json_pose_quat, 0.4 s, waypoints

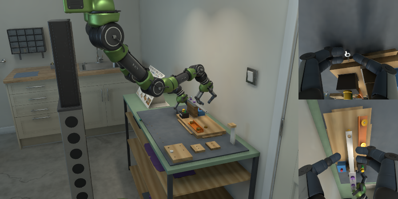R 700 17 185, 0 0 -100, -100 0 0, 32, tips 0 -25 129, 12 24 130, -12 24 130. L 655 286 16, -8 -20 -98, 93 -36 0, 20, tips 0 19 129, 12 -18 131, -12 -18 130. Base. Camera -39 -1376 778, 24 91 -34, 96 -27 -3
{"right": {"position": [0.700, 0.017, 0.185], "rotation": [0.001, 0.708, -0.707, 0.000], "gripper": 0.032, "thumb": [0.000, -0.025, 0.129], "index": [0.012, 0.024, 0.130], "middle": [-0.012, 0.024, 0.130]}, "left": {"position": [0.655, 0.286, 0.016], "rotation": [0.059, 0.820, 0.562, -0.088], "gripper": 0.020, "thumb": [0.000, 0.019, 0.129], "index": [0.012, -0.018, 0.131], "middle": [-0.012, -0.018, 0.130]}, "base": [0.000, 0.000, 0.000]}

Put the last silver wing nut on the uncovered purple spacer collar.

{"right": {"position": [0.699, 0.017, 0.184], "rotation": [-0.002, 0.706, -0.708, -0.001], "index": [0.012, 0.024, 0.131]}, "left": {"position": [0.655, 0.286, 0.012], "rotation": [0.059, 0.820, 0.563, -0.087], "gripper": 0.014, "thumb": [0.000, 0.014, 0.129], "index": [0.012, -0.013, 0.130], "middle": [-0.012, -0.013, 0.130]}}
